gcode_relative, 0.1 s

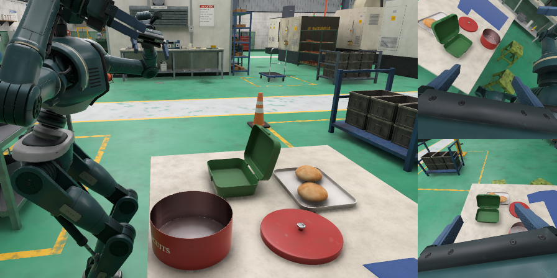R 302 -325 489, 87 12 -48, 21 -97 15, 110. L 331 29 412, 12 -80 -59, -92 -31 23, 110. Camera 345 -1151 488, 16 93 -34, 99 -17 0

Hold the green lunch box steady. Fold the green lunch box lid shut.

T1 G91 G1 X0.0 Y0.1 Z-0.1
T2 G91 G1 X0.1 Y0.1 Z0.0
